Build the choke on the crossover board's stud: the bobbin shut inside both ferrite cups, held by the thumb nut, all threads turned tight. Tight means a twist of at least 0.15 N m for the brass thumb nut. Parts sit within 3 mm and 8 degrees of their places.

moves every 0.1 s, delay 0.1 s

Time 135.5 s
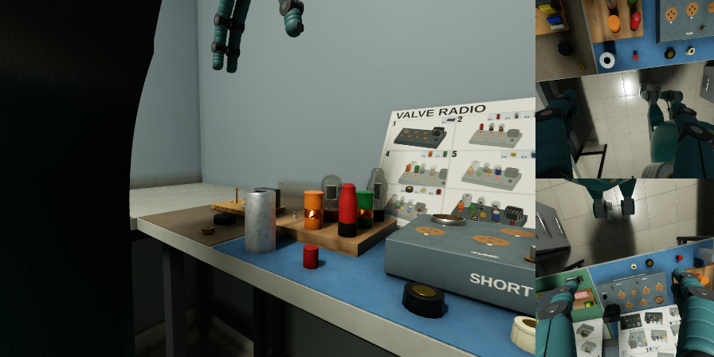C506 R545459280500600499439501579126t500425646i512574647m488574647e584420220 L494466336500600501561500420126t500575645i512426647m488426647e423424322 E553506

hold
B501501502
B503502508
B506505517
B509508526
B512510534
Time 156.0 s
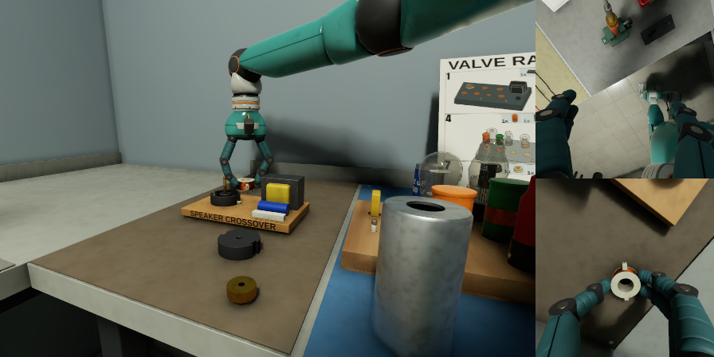C512 R488532395500600500402500479035t500473646i512525647m488526647e538468340 L389464226499600501582500557126t500575645i512426647m488426647e400422154 E466512

Ri500492498
R500498500
R499493499500499500500
R499487497500497500500
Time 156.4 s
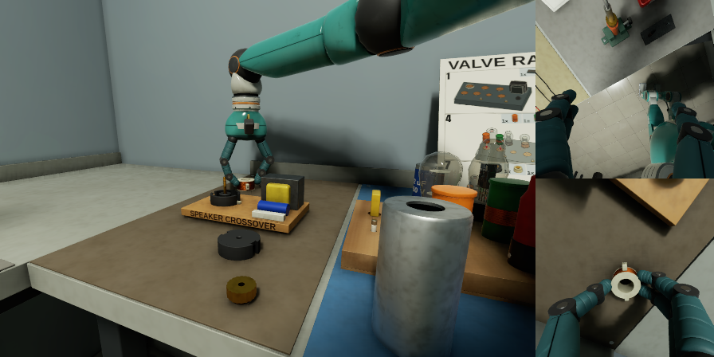C512 R488532395500600500402500479033t500475645i512524646m488525646e538468340 L389464226499600501582500557126t500575645i512426647m488426647e400422154 E466512

R499482488500490500500
R498478477500482500500e521484500
R496471468501473500500e524478499
R495467462501468500500
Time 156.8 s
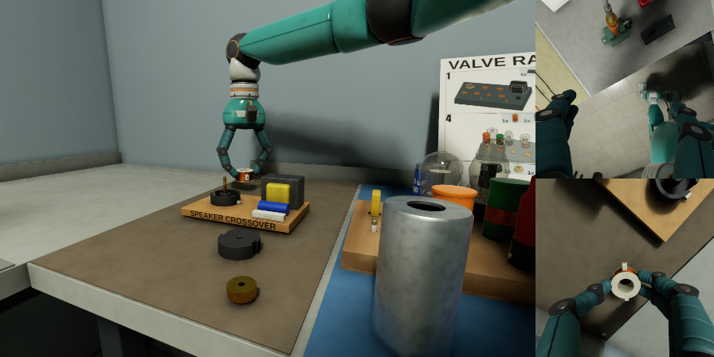C512 R487524388500600500408500460033t500475645i512524646m488525646e546461340 L389464226499600500582500557126t500575645i512426647m488426647e400421154 E466512

R493472455500466500500
R493483451499466499500
R493493453499469499500
R493499459500473500500
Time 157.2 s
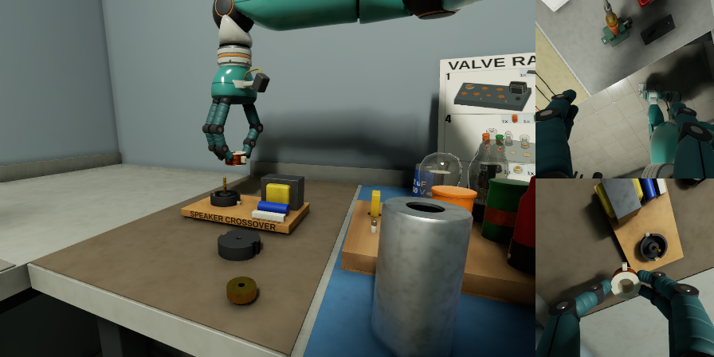C512 R485514368500600501439501421033t500475645i512524646m488525646e554457339 L389464226499600501582500557126t500575645i512426647m488426647e400422154 E466512

R495503471500480500500
R497504482499488500500e502498499
R498504492499494500500
hold
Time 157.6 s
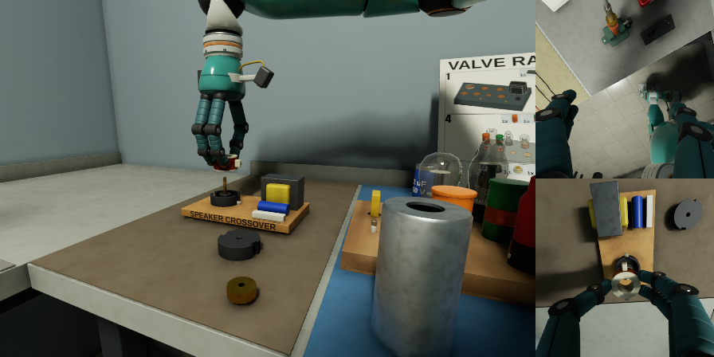C512 R483515357500600500462500408033t500475645i512524646m488525646e555456339 L389464226499600501582500557126t500575645i512426647m488426647e400422154 E466512

R500500500
hold
R500500500
R500502500500501500500
R499505501500502500500
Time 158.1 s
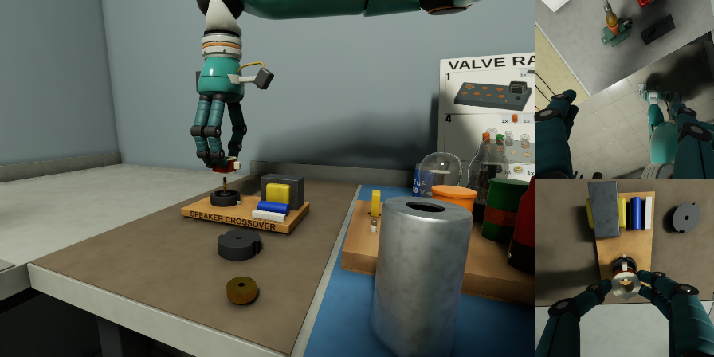C512 R482515357500600500462500407033t500475645i512524646m488525646e555456339 L389464226499600501582500557126t500575645i512426647m488426647e400422154 E466512

R499511501
R500516500
R501517500
R500516500
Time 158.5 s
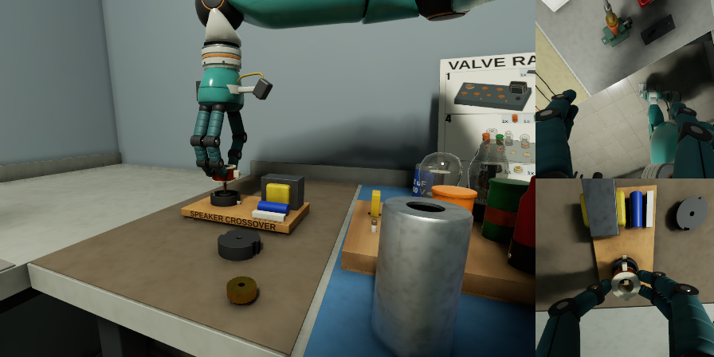C512 R482521357500600500461500408033t500475645i512524646m488525646e555459339 L389464226499600501582500557126t500575645i512426647m488426647e400422154 E466512

R500513500
R500508500
R499506500
R500506500
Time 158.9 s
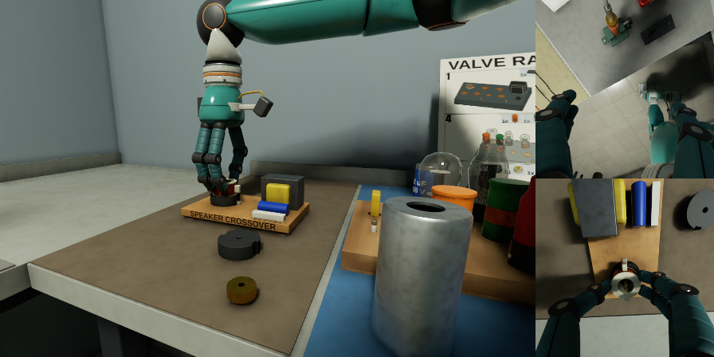C512 R482525357500600500461500408033t500475645i512524646m488525646e555461339 L389464226499600501582500557126t500575645i512426647m488426647e400422154 E466512

R500504500
hold
hold
Rt500505499i500496499m500496499
R500500500t500501500i500500501m500500501
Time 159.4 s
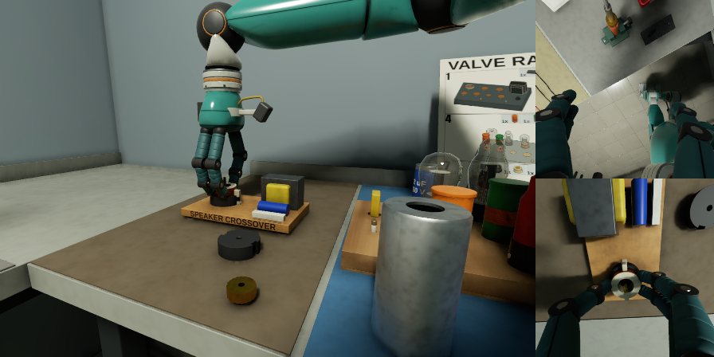C512 R482527357500600500461500408033t500474645i512524646m488525646e554461339 L389464226499600501582500557126t500575645i512426647m488426647e400422154 E466512

R500499500t500499500i500502500m500502500
R500498500t500498500i500503500m500503500
R502492496500502500500t500496500i500504500m500504500
R504485490500505500500t500492500i500508500m500508500
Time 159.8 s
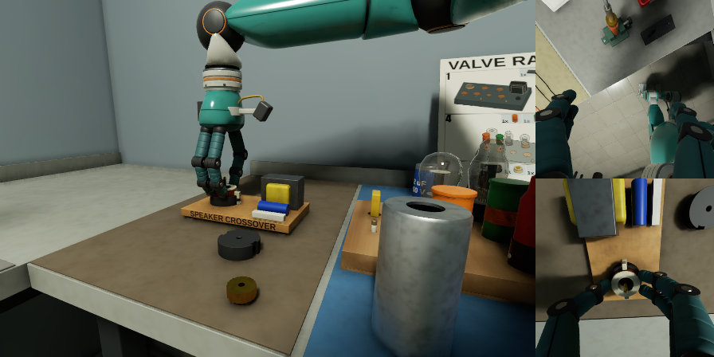C512 R482526357500600500461500408037t500472645i512526647m488527647e554461339 L389464226499600501582500557126t500575645i512426647m488426647e400422154 E466512

R506480478500510500500t500485500i500515500m500514500
R509480464500516500500e515484495
R512489452500520500500
R513500446499521500500
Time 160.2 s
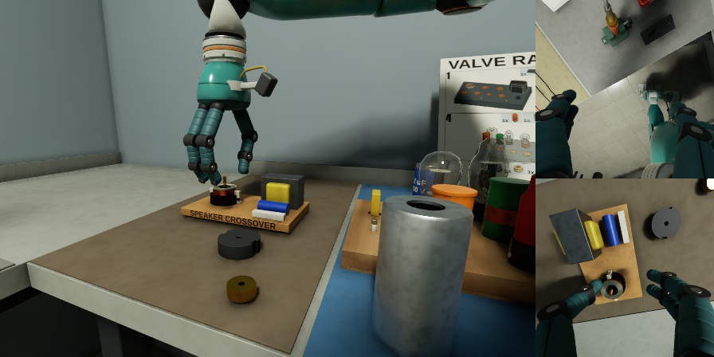C512 R486518342500600501441501419065t500458646i512540647m488540647e561455338 L389463226499600501582500557126t500575645i512426647m488426647e400422155 E466512

R513511449499520500500
R513518457499518500500
R510518470499514500500
R506514483499509500500
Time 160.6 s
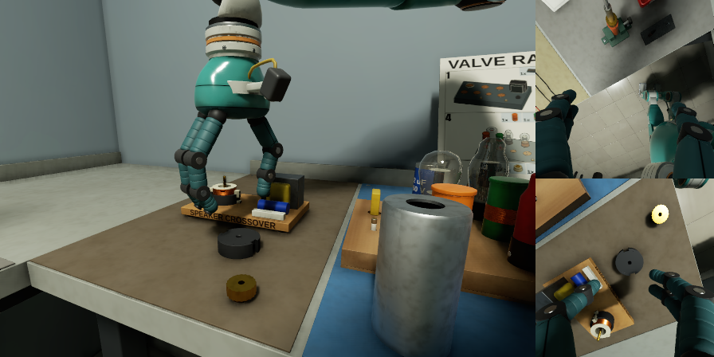C512 R491523325500600501424500435067t500457645i512541646m488541647e564456337 L389463226499600501582500557126t500575645i512426647m488426647e400422154 E466512

R503508493499504500500
hold
R500500500
hold
R500501500500499500500t500504500i500496500m500496500
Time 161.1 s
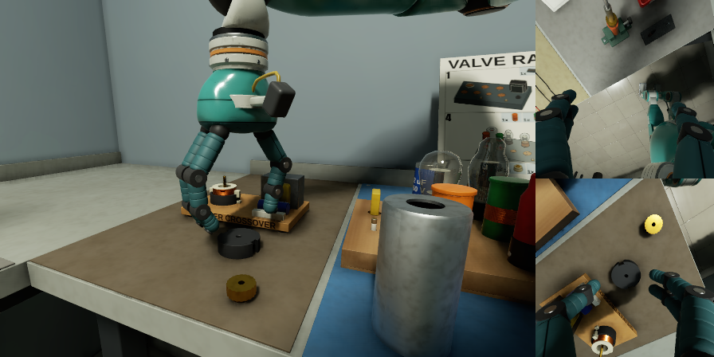C512 R492526322500600500420500440067t500457645i512541646m488541647e565457337 L389463226499600501582500557126t500575645i512426647m488426647e400422154 E466512

R499507500500493500500t500505500i500495500m500495500
R499514500500487500500t500505500i500495500m500495500e497503501
R499518500500489500500t500505500i500495500m500495500
R499518500500494500500t500505500i500495500m500495500
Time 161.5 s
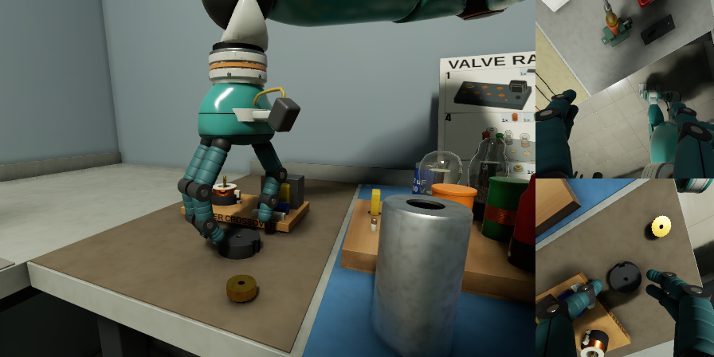C512 R492530322500600500428500431058t500462645i512537647m488537647e564458338 L389463226499600501582500557126t500575645i512426647m488426647e400422154 E466512

R500513499t500505500i500495500m500495500
R500504500t500505500i500495500m500495500
Rt500505500i500495500m500495500
Rt500505500i500495500m500495500
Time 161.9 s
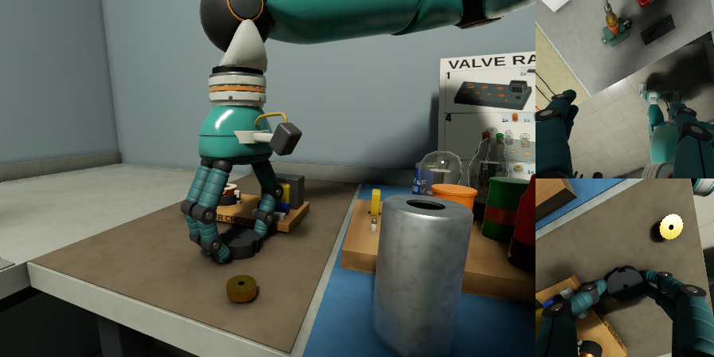C512 R492534322500600500430500428047t500467646i512532647m488532647e563460338 L389464226499600501582500557126t500575645i512426647m488426647e400422154 E466512

Rt500501500i500495500m500495500
Rt500502500i500499500m500498500
Rt500508498i500495499m500495499
Rt500513497i500492498m500492498
Rt500515496i500490497m500490497
Rt500515496i500489497m500489497
